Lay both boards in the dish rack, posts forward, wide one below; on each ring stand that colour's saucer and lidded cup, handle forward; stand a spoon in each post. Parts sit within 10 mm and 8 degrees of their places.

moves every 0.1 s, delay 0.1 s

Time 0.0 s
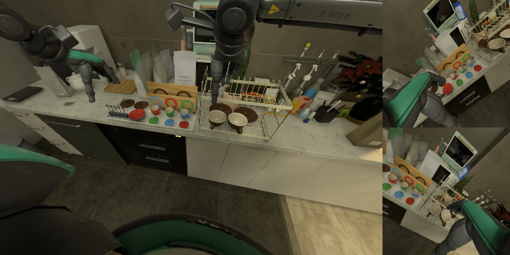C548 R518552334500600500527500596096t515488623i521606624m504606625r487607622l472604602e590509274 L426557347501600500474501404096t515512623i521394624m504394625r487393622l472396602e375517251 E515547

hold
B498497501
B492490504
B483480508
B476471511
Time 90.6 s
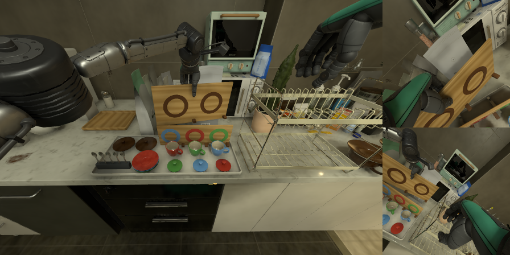C537 R562519319500598517501483598032t515523624i521570625m504570625r487571622l472573609e612541268 L502548383500600500501500400001t517461624i516444625m504446625r487450621l473446608e447514294 E500530

L499469454e466475489
L498478444e459476486
L498480442t496469485i493516492e464479485
L497482442i492512494r501506497l500499500e468482484
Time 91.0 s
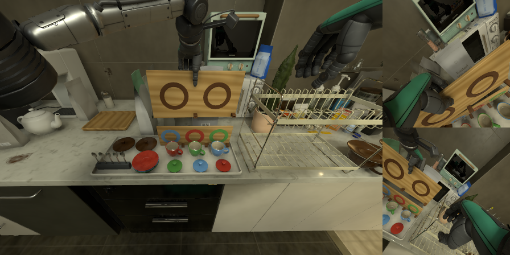C537 R562519319500598517501483598032t515523624i521570625m504570625r487571622l472573609e613541268 L502533365500600501500501400002t518464625i528447625m504447625r488447622l473446608e434503289 E500530

L494480444e470483483
L483480448i496516493e467486481
L472480453500500500500i497518492r500502499e462491479
L459481463e457497478
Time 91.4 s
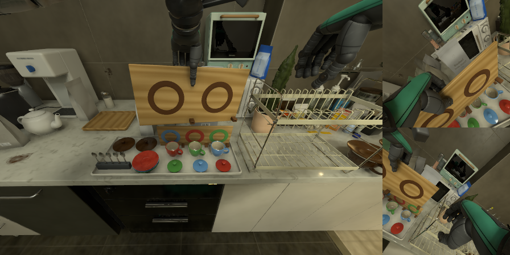C537 R562519319500598517501483598032t515523624i521570625m504570625r487571622l472573609e612541268 L499527346500600501500501400002t517462625i522444626m504447625r488450620l473445608e424498283 E500530

L450483472500500500500e455502476
L445484480500500500500e455506475
L443485483501500500500e456511474
L443485484e459513473
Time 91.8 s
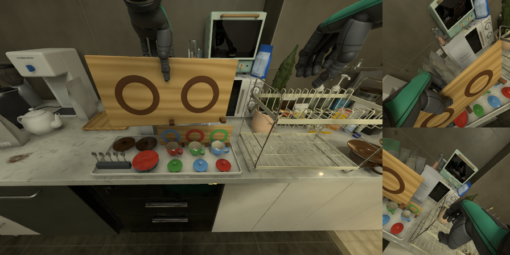C537 R562519319500598517501483598032t515523624i521570625m504570625r487571622l472573609e612541268 L481520334500600502500502400002t517462625i524444626m504447625r488448621l473445608e406498274 E500530

L443486484e462515472
L444486484500501500500e466516472
L444484485501500501500e469517471
L444485484501500501500t498470486m500509495r501504498e473517471
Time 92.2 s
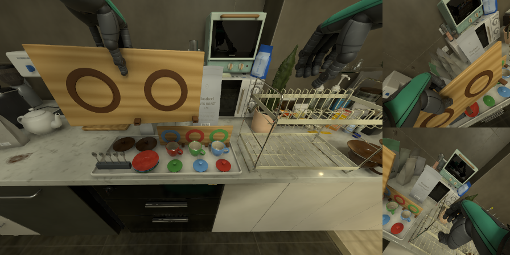C537 R562519319500598517501483598032t515523624i521570625m504570625r487571622l472573609e612541268 L458515328501600504500504400002t517462625i524444626m504447625r488448621l473445608e391504263 E500530

L445485484501500500500
L445485484501501500500
L444485485
L444484485501500501500
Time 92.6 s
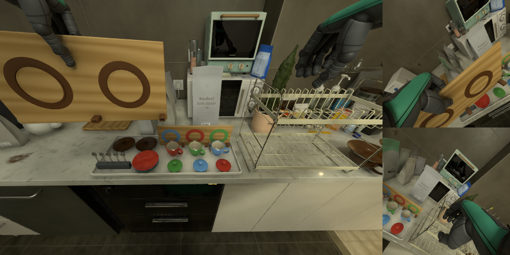C537 R562519319500598517501483598032t515523624i521570625m504570625r487571622l472573609e612541268 L436509322501600506499506400002t517463625i524444626m503447625r489449620l473445608e380512252 E500530

L444485485
L445485484502500500500
L447486485
L457487487
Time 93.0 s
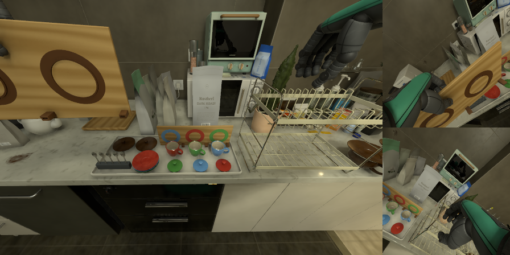C537 R562519319500598517501483598032t515523624i521570625m504570625r487571622l472573609e612541268 L413504316500600507499507400002t517463625i524445625m503447625r489449620l473445608e375519243 E500530

L469490491
L484494495
hold
Li496519491m502510494
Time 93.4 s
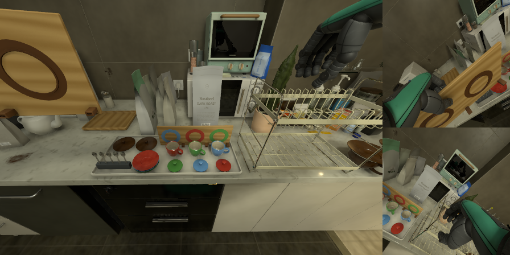C537 R562519319500598517501483598032t515523624i521570625m504570625r487571622l472573609e613541268 L399500312501600508499508400002t517463625i524445625m503447625r489449620l473445608e374522240 E500530

hold
hold
Li500518492m500509495
hold
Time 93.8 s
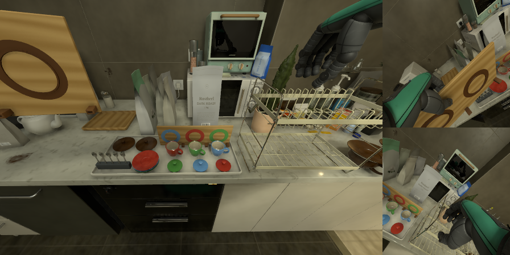C537 R562519319500598517501483598032t515523624i521570625m504570625r487571622l472573609e612541268 L399500312500600508499508400002t516462625i519444625m505447624r489450620l473445608e373521240 E500530

hold
L502498500
hold
L501499499
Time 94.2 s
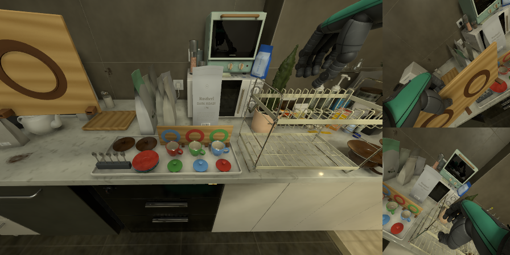C537 R562519319500598517501483598032t515523624i521570625m504570625r487571622l472573609e613541268 L399500312500600508499508400002t516462625i521444625m504447624r489450620l473445608e374521240 E500530

L500499499
hold
B500503500
B499511500
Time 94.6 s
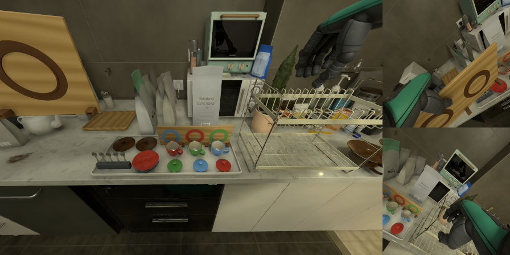C537 R562519319500598517501483598032t515523624i521570625m504570625r487571622l472573609e613541268 L399500312500600508499508400002t516462625i521444625m504447624r489450620l473445608e374521240 E500530

B497523501
L496499499501500500500 B495534501
Le500497496 B494543502
B494549501
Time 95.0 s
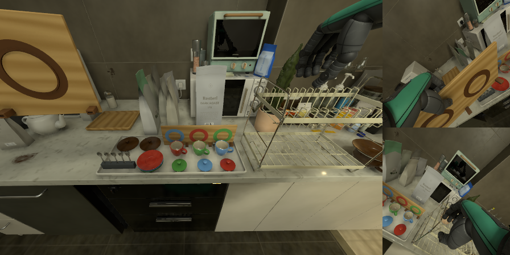C537 R562519319500599517501483598032t515523624i521570625m504570625r487571622l472573609e609541268 L399500312500600509499509400002t516462625i521444625m504447624r489450620l473445608e370521239 E500530

B494550502
B494547501
B495540501
B496531501
